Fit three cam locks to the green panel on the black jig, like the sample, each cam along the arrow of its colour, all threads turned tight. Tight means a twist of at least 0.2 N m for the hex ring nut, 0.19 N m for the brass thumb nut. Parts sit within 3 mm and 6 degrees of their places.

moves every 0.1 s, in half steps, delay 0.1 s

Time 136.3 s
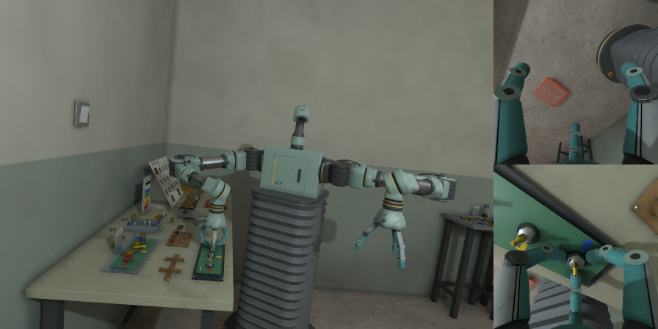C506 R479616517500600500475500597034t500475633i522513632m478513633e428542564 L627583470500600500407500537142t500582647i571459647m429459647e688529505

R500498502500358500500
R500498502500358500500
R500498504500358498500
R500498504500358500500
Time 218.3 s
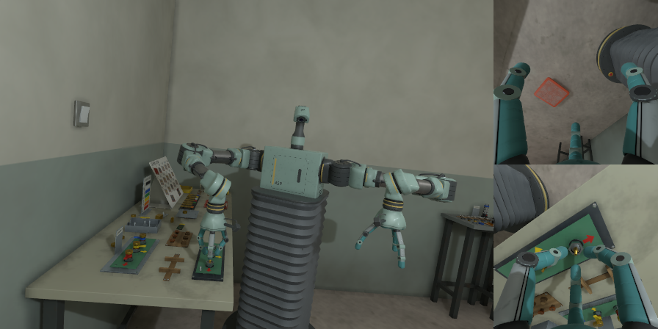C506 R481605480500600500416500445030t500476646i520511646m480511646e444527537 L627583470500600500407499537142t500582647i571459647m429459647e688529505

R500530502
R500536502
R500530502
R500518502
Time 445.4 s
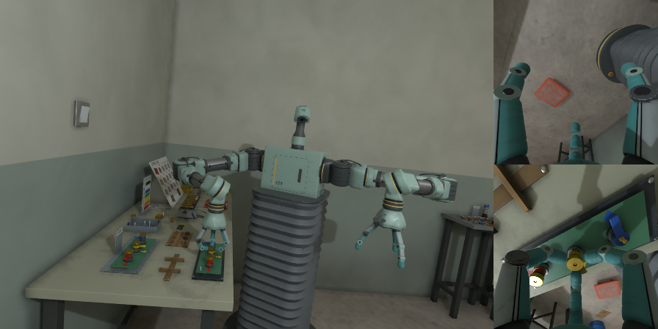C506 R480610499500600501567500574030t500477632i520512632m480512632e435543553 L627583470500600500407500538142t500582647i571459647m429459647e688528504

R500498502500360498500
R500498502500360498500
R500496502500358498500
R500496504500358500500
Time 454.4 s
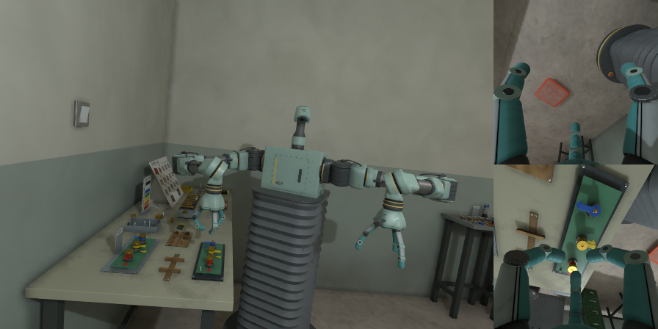C506 R474591498500600501600500491034t500475633i522513633m478513633e434539554 L627583470499600500407499538142t500582647i571459647m429459647e688528504

R360488531504420498500
R357496541504418498500
R358498545504418496500
R360498545504416496500
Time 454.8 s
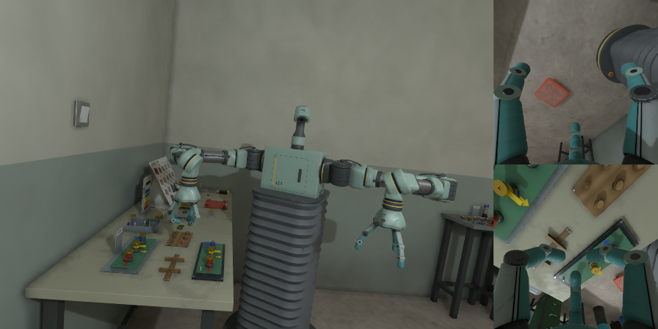C506 R449589503500600504592498539034t500475633i522513633m478512633e427531567 L626583470500600500407500538142t500582647i571459647m429459647e688528504

R360498545504416496500
R361498543504416496500
R362498547504416496500
R363498554504416496500
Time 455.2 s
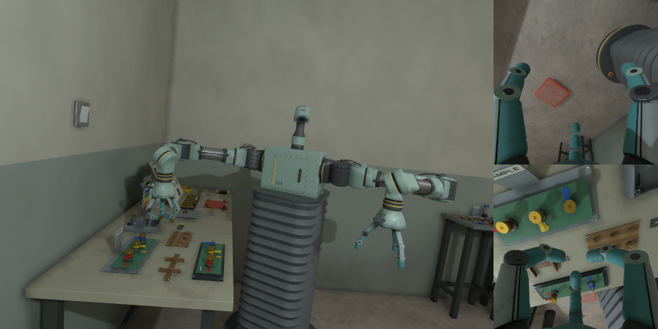C506 R424589512500600507562494578034t500475633i522513633m478512633e424526577 L626583470500600500407500538142t500582647i571459647m429459647e688528504

R370496566505418494500
R377498579505418494500
R389496593505418492500
R400498606505416492500
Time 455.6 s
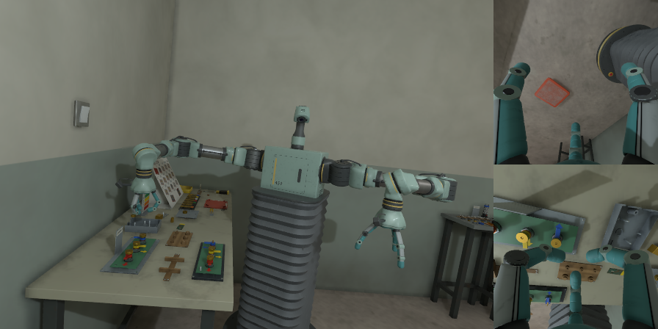C506 R401589524500600510516490598034t500475633i522513633m478512633e423523584 L626583470500600500407500538142t500582647i571459647m429459647e688528504

R415498617505416492500
R428498627505416492500
R437498632505418490500
R441496634505418490500
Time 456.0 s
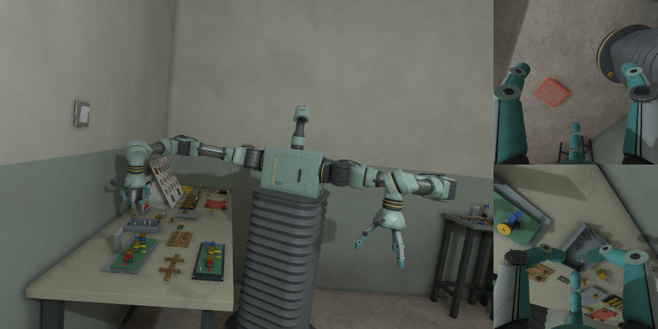C506 R386589545499599512466488593034t500475633i522513633m478512633e421522597 L626583470500600500407500538142t500582647i571459647m429459647e688528504

R443498635505418489500
R445498635505418489500
R445498635505418489500
R445498635505422489500
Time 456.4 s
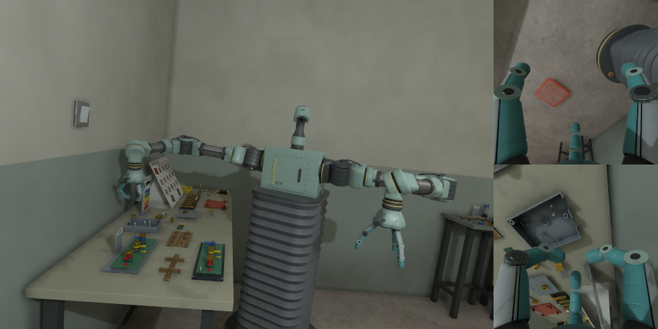C506 R376589569499599515425490565034t500475633i522513633m478512633e422523612 L626583470500600500407500538142t500582647i571459647m429459647e688528504

R448514627505434490500
R456544610505456494500
R469574579502476496500
R485594543
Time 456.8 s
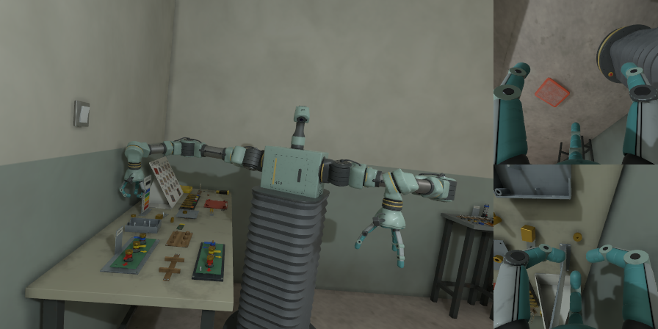C506 R367593591499599517406493533034t500475633i522513633m478512633e424526623 L626583470500600500407500538142t500582647i571459647m429459647e688529504

R496588516
R502566502
R502536500500500502500
R502514500
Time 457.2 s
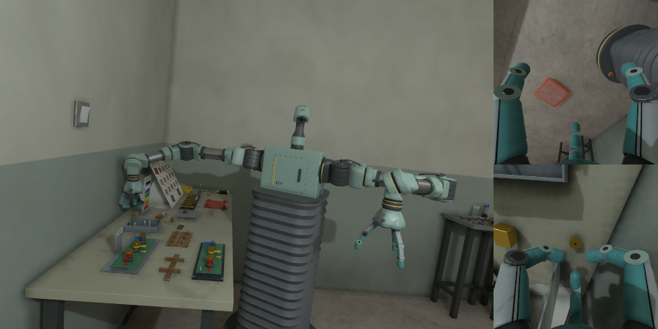C506 R366608594499598517405494531034t500475633i522513633m478512633e423530621 L626583470500600500407500538142t500582647i571459647m429459647e688529504

hold
hold
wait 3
R504496498
R506494499
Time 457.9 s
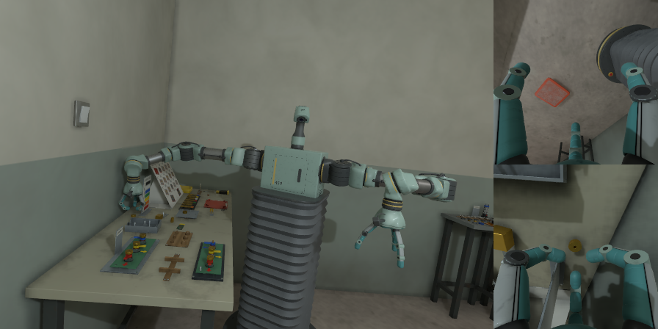C506 R366610594499599517405493531034t500475633i522513633m478512633e423530621 L626583470500600500407500538142t500582647i571459647m429459647e688529504

hold
hold
hold
R502512502
R502526502
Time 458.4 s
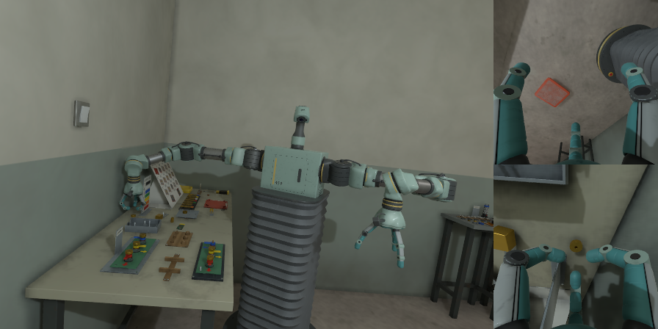C506 R367609594499599517405493531034t500475633i522513633m478512633e423530621 L626583470500600500407500538142t500582647i571459647m429459647e688529504

R502542502
R502544502
R502538502
R502528502
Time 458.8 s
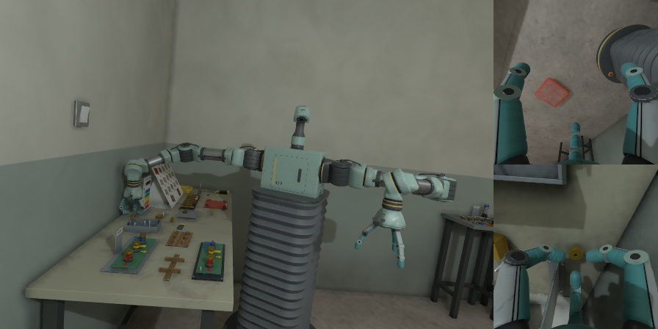C506 R367616594499598517405493531034t500475633i522513633m478512633e423532619 L626583470500600500407500538142t500582647i571459647m429459647e688529504

hold
R502504502
hold
hold
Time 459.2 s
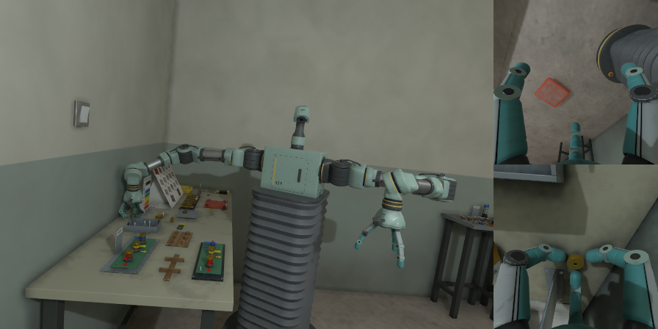C506 R367620594499599517405493531034t500475633i522513633m478512633e423533617 L626583470500600500407500538142t500582647i571459647m429459647e688529504

Rt500505500i495497500m504498500
hold
Rm504498500
Rt500503500i495497500m504498500
Rt500503500i495497500m504498500
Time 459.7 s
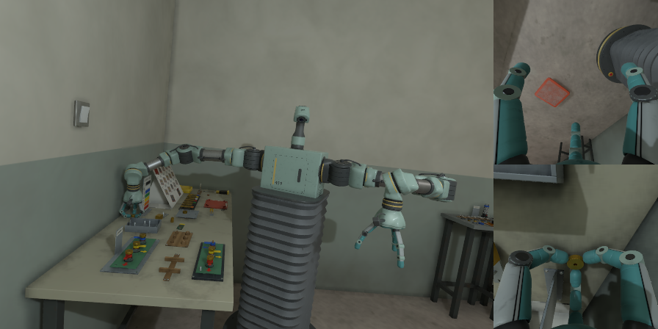C506 R367620594499599517405493531025t500479633i517510633m482510633e423533617 L626583470500600500407500538142t500582647i571459647m429459647e688529504

Rt500504500i495497500m504497500
Rt500500499i498499498m501499499
Rt500502498i496497496m504498497
Rt500504496i493496494m507497495
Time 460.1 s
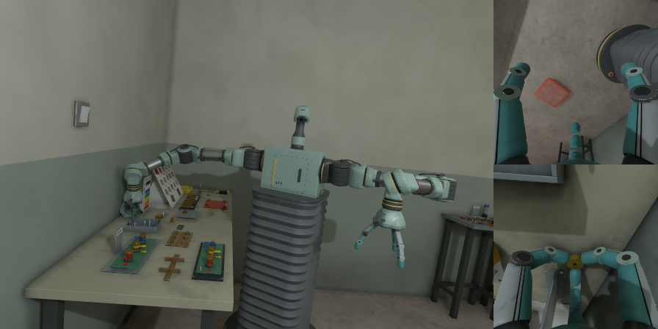C506 R367620594499599517405493531021t500480633i515509633m483509633e423533617 L626583470500600500407500538142t500582647i571459647m429459647e688529504

Rm508496495
R502486500i494496496m507497496
R502468500
R502440500
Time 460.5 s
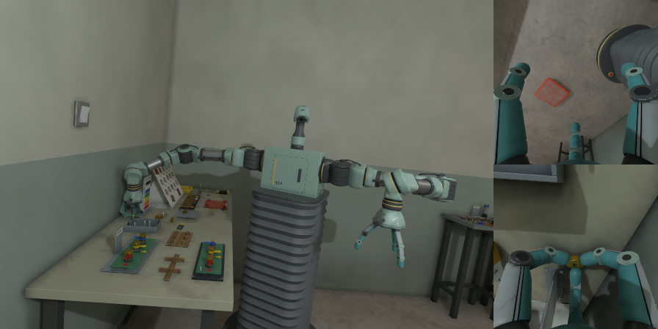C506 R367619594499599517405493531019t500481632i514509632m485508632e423533618 L626583470500600500407500538142t500582647i571459647m429459647e688529504

R502408502
R510396481
R524406446500502500500
R536434405502504500500
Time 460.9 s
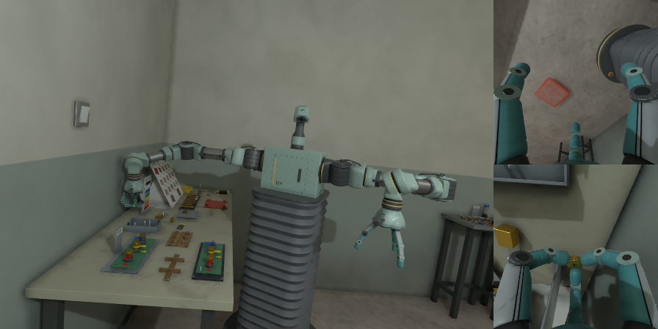C506 R367604592499599517405493531019t500481631i514509632m485509632e424530622 L626583470500600500407500538142t500582647i571459647m429459647e688529504

R545464380502506500500e487474430
R551486367
R553496365500504498500
R553498365500504498500
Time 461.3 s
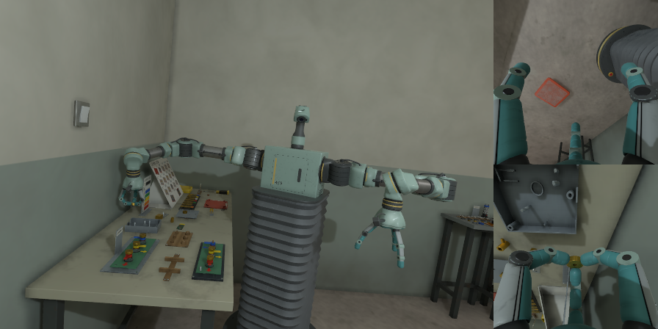C506 R374598571499598518406493534019t500481631i514509632m485509632e422525613 L626583470500600500407500538142t500582647i571459647m429459647e688528504

R553498365500504500500
R553496363498504500500
R555498365498504500500
R559496368498506500500
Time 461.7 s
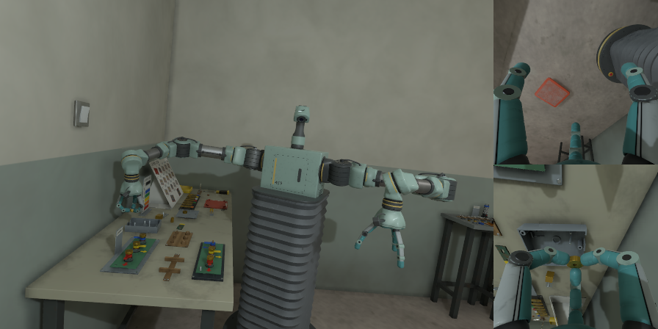C506 R383598546500598518407493536019t500481631i514509632m485509632e421524596 L626583470500600500407500538142t500582647i571459647m429459647e688528504

R568498375
R585496386500504500500i495495497m506497496
R603496405500504500500
R622496429500504500500
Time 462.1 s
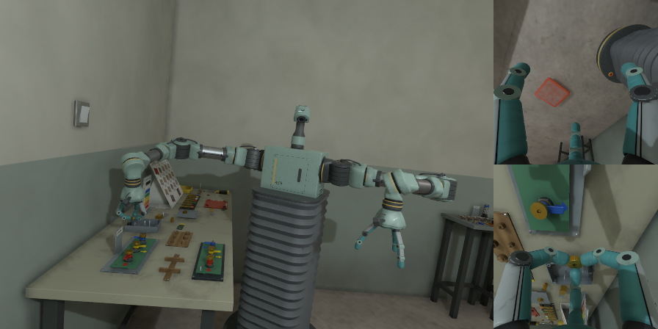C506 R396598524501598518408493538019t500481632i514508632m485508632e424524578 L626583470500600500407500538142t500582647i571459647m429459647e688528504

R634498456498504500500
R641498479498504500500
R643496495498506500500
R646496506
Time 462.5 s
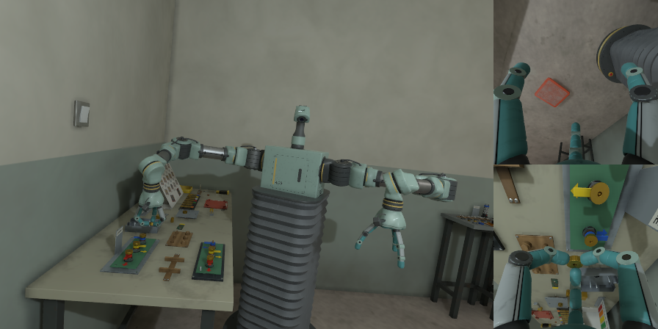C506 R419598515500598517409493541019t500481632i514508632m485508632e425523574 L626583470500600500407500538142t500582647i571459647m429459647e688528504

R646496510500506500500
R646498510
R646498510500506498500
R646498510
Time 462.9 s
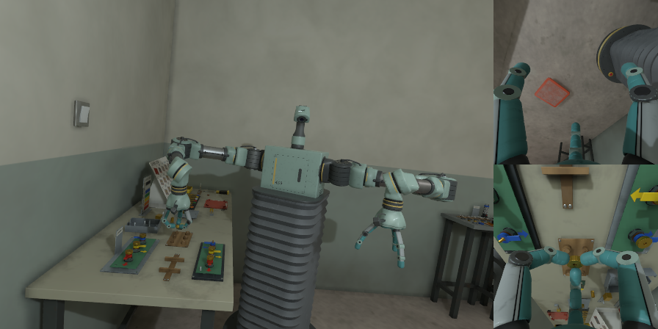C506 R445598516500599517410493543019t500481632i514508632m485508632e425523573 L626583470500600500407500538142t500582647i571459647m429459647e688528504

R646498510500506498500
R636504509
R618518509
R584528507500502498500
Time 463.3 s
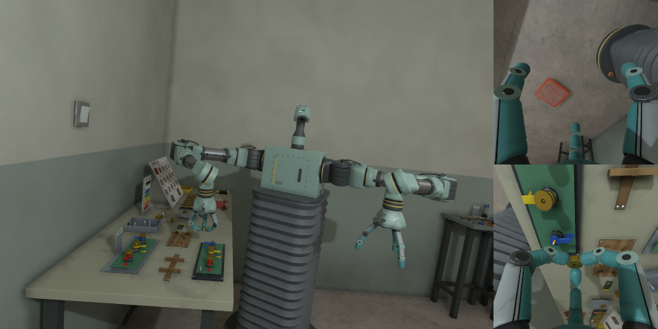C506 R471599517501598517411493546019t500481632i514508632m485508632e429526564 L627583470500600500407500538142t500582647i571459647m429459647e688528504

R548534505
R516528504
R502516504500502500500
hold
